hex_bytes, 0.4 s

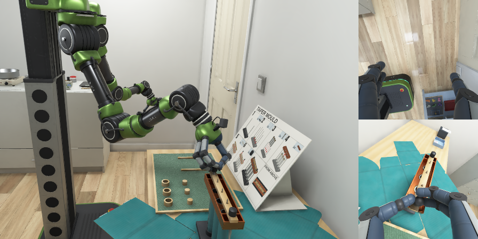R 125 375 667, 18 66 -73, -82 -30 -48, 6, tips 0 -14 129, 12 5 129, -12 15 131. L -172 658 1953, 1 100 1, 99 -1 -11, 126, tips 0 75 145, 12 -74 147, -12 -74 147. Base. Camera 1407, 2 33 95, 100 -5 0

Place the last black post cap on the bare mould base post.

7AC7DE8458147F8812FB1800800800800800800800800800800800800800800800000800800800800800800800800800800800800
